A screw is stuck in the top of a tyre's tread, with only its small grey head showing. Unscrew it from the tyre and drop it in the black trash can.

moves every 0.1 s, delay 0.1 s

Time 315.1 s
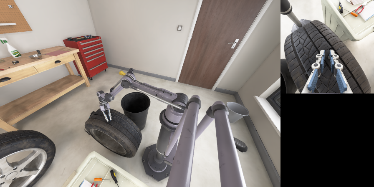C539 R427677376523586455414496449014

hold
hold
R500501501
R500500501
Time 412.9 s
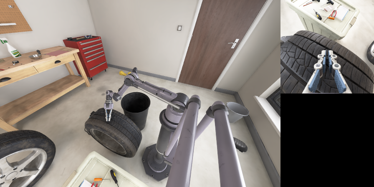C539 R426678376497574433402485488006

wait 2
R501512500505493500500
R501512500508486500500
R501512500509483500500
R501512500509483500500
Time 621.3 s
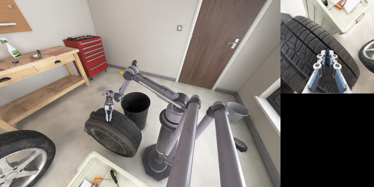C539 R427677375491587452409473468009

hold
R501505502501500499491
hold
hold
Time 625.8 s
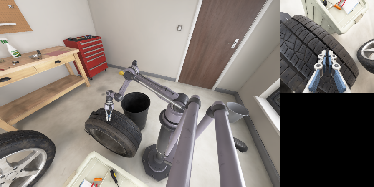C539 R427677375489587451410471468005

hold
hold
hold
R503510502502493497500
R504511501503485497500
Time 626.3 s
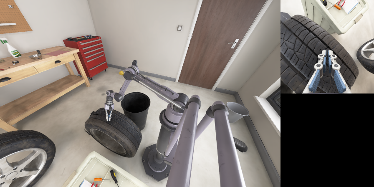C539 R427677376489586451410470467004

R504511502504482497500
R502512501504481497500
R500512502504481498500
R500511502504483499500
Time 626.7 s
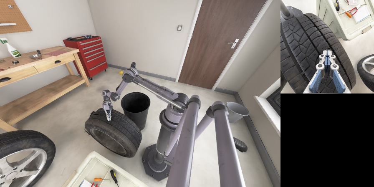C539 R428677376505588453422474443000

R500511502503490499500
hold
hold
R500506501502500500510
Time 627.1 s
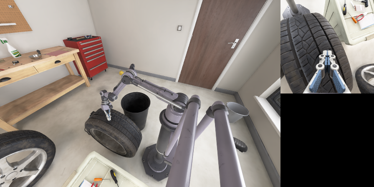C539 R428677376512588455430475433000

R500502501502500500507
R500500500
R500498499501501500500
R500497499500506500500
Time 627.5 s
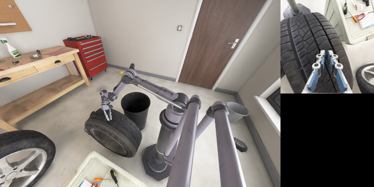C539 R428676376512589456430476433012

R500497499499511501500
R500498499498513501500
R500499498498514501500
R499500498499514501500
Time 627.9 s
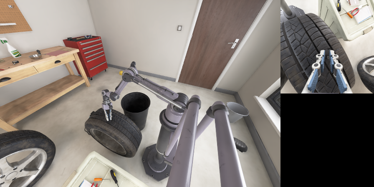C539 R428675376504588453420475446013

R499500499499513501500
R499501500499508501500
R500502500
hold
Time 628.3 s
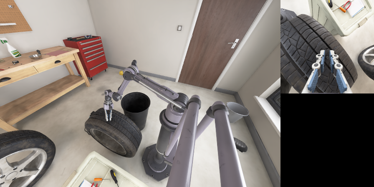C539 R427676375495588452413473459013

hold
hold
R499500500499506500500
R498500499499511499500
hold
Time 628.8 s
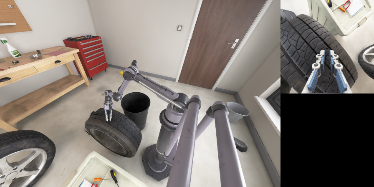C539 R427676375494588452412473462013

R500501500500502500500
hold
hold
hold
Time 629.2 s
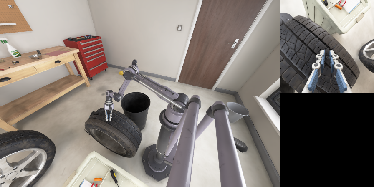C539 R427676375491587452409473468013

R500500500500500500495
hold
hold
hold
R500501500
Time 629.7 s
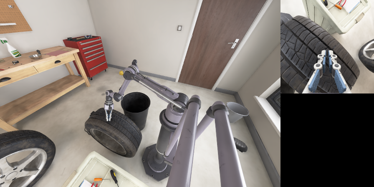C539 R427676375491587452409473468006

R500503500
R500504500
R500506501
R501507501
hold
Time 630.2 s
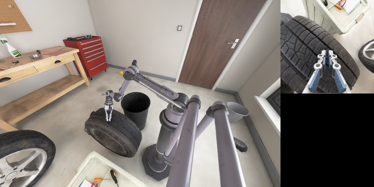C539 R427677375491587452409473468006

hold
R500503500
R500500499
R500499499
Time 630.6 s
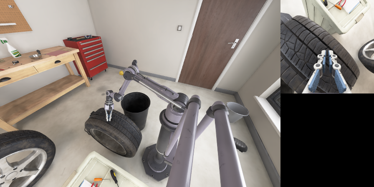C539 R427677375490587452409472468006

R499499499
R499500499
R500502500
R500505501
